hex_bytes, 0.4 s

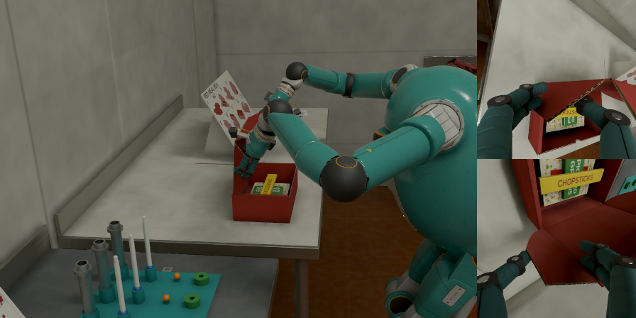R 41 564 1744, -56 72 -41, -11 -55 -83, 68, tips 0 -44 145, 12 40 147, -12 42 146. L -17 558 1447, -41 75 52, 16 -51 85, 33, tips 0 26 145, 12 -21 146, -12 -28 147. Base. Camera 1548, -2 35 94, 100 5 0

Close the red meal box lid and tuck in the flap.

84070B52472A8F364F74F80083E80F8008008008007DA8127B870053773570D9C97448008D58018006FA80B800739801800800800
